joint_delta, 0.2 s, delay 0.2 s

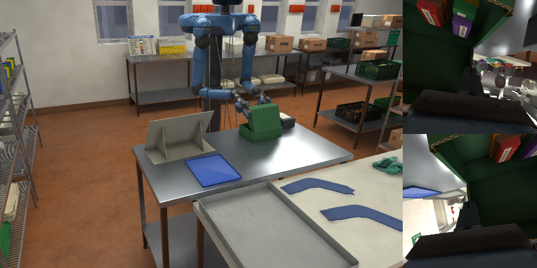R joints -32 -12 111 -47 -52 56, 514 -94 162, 89 -12 -44, 15 99 4, 2. L joints -22 -14 113 -33 -42 41, 527 121 164, 90 3 -44, -6 100 -5, 2. Torso joints 829. Base. Camera 2038 -1325 927, -79 45 -42, 49 87 2

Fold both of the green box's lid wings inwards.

R478457406269615744498 L493453410226669775498 B500500500
